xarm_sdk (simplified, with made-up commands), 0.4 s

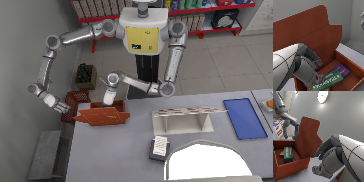R 608 -461 982, -2 53 -85, 59 69 42, 26, tips 15 29 134, 25 71 135, 7 71 135, -11 72 131. L 549 -206 956, 2 -30 -95, -100 -2 -2, 27, tips 15 -29 134, 25 -72 135, 7 -73 135, -12 -73 131. Base. Camera 952 156 1886, -50 -15 -85, -17 98 -7
right.set_servo_cartesian([608.4, -460.6, 981.9, 153.5, -18.9, 148.8])
right.set_gripper_position(214)
right.move_thumb(15.0, 29.0, 134.0)
right.move_index(24.7, 71.4, 135.0)
right.move_middle(6.6, 71.2, 135.2)
right.move_ring(-11.2, 71.5, 131.4)
left.set_servo_cartesian([549.2, -205.8, 956.1, -179.0, -17.4, -89.4])
left.set_gripper_position(222)
left.move_thumb(15.0, -29.1, 134.1)
left.move_index(24.9, -72.1, 135.3)
left.move_middle(6.5, -72.6, 135.2)
left.move_ring(-11.6, -73.3, 131.3)
base.move(0.0, 0.0, 0.0)

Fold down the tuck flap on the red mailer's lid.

right.set_servo_cartesian([632.5, -449.4, 987.3, 155.5, -31.9, 136.1])
right.set_gripper_position(142)
right.move_thumb(15.3, 33.7, 133.3)
right.move_index(24.2, 69.2, 134.6)
right.move_middle(6.6, 69.2, 134.7)
right.move_ring(-11.2, 71.4, 131.4)
left.set_servo_cartesian([546.9, -194.9, 1032.1, -174.0, -14.6, -88.1])
left.set_gripper_position(122)
left.move_thumb(15.9, -40.9, 131.0)
left.move_index(24.0, -63.7, 133.6)
left.move_middle(6.5, -67.6, 133.8)
left.move_ring(-11.6, -71.5, 131.3)
base.move(0.0, 0.1, 0.0)
